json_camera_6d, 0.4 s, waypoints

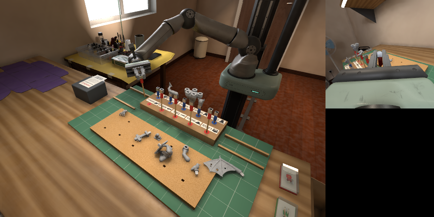R -88 -130 688, 22 52 -82, -97 22 -12, 13. Base. Camera 491, 0 -79 -61
{"arm": {"position": [-0.088, -0.130, 0.688], "rotation": [-0.122, -0.825, -0.553, -0.968, 0.222, -0.119], "gripper": 0.013}, "base": [0.000, 0.000, 0.000]}

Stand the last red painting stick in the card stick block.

{"arm": {"position": [-0.065, -0.133, 0.677], "rotation": [-0.102, -0.924, -0.367, -0.959, 0.190, -0.211], "gripper": 0.000}, "base": [0.000, 0.000, 0.000]}
